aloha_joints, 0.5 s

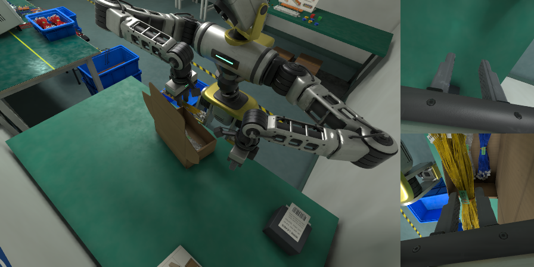R joints 109 26 -94 125 115 -87 9, 262 -62 272, -15 -6 -99, 99 -4 -14, 23. L joints 94 67 -93 134 92 -89 -15, 314 230 212, 0 0 -100, -99 -13 0, 36. Torso joints 440. Base. Camera 675 295 787, -52 -32 -79, -62 78 9
[1.645, 1.168, -1.623, 2.341, 1.606, -1.560, -0.265, 0.32, 1.901, 0.455, -1.638, 2.185, 2.014, -1.513, 0.161, 0.21, 0.440, 0.000, 0.000, 0.000]

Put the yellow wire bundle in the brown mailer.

[1.645, 1.168, -1.623, 2.342, 1.606, -1.560, -0.264, 0.32, 1.656, 0.444, -1.873, 2.259, 1.594, -1.261, 0.421, 0.00, 0.440, 0.000, 0.000, 0.000]
